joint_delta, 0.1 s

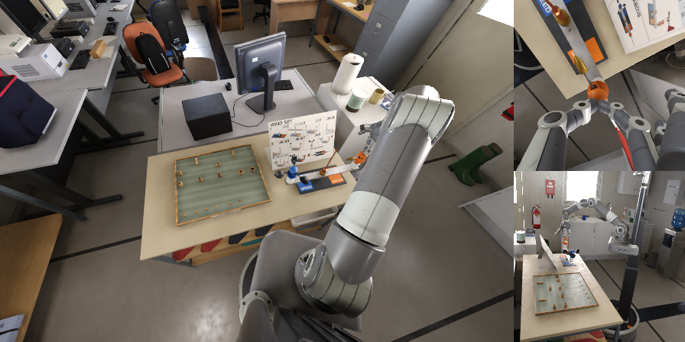R joints 13 52 -12 68 -8 71 -44, 706 -233 225, 1 0 -100, 100 -2 1, 0, tips 0 -14 176, 30 113 165, 0 6 176, -30 113 166. Torso joints 870. Base. Camera 3 176 925, 52 14 -84, 25 -97 0

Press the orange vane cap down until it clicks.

R501504502503502497500500t500509497i500492505m500488496r500492505 T499 B500500500
